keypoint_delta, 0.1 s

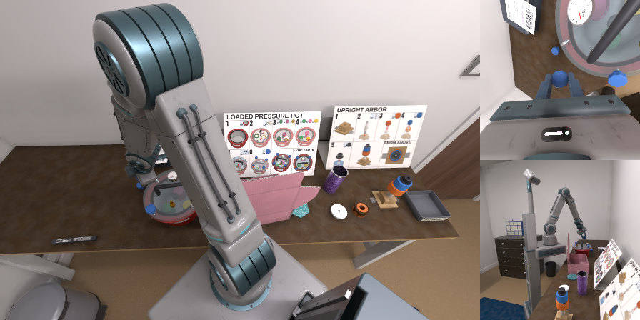R -345 605 426, -42 86 27, 49 47 -74, 31. Base. Head -47 50. Camera 820, 1 77 64, 100 -1 0

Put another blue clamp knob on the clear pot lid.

R535470487524519478506489536 B500500500
